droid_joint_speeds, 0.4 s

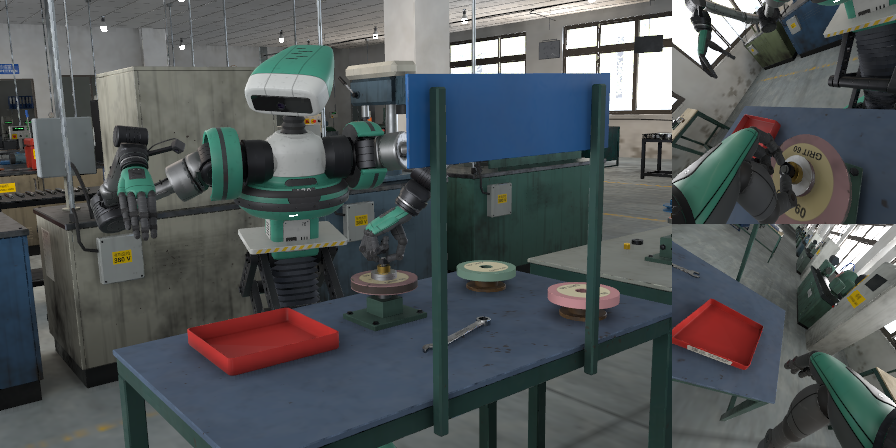R joints -20 62 61 130 77 -91 15, 373 -417 232, 0 1 -100, 100 1 0, 96, tips 15 -12 123, 21 106 124, 4 106 125, -13 107 122, -28 104 102. L joints 108 35 -106 82 136 -71 -79, 502 73 127, 0 1 -100, 40 91 1, 6, tips 17 -32 106, 19 -61 108, 7 -44 67, -10 -41 59, -21 -40 54. Torso joints 221. Base. Camera 1862 -480 475, -94 31 -17, 32 95 -4

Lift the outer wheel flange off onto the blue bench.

[0.00, 0.00, 0.00, -0.01, 0.00, 0.00, -0.01, 0.00, 0.000, 0.000, 0.000, 0.000, 0.000, 0.000, 0.000, 0.000, 0.000, 0.000, 0.000, 0.000, 0.000, 0.000, 0.000, 0.63, 0.34, -0.67, 0.91, -0.74, 1.30, 2.24, 1.00, 0.000, 0.000, 0.000, 0.000, 0.000, 0.000, 0.000, -0.001, -0.005, 0.000, -0.001, -0.003, -0.001, -0.003, -0.006, -0.001, 0.000, 0.000, 0.000]
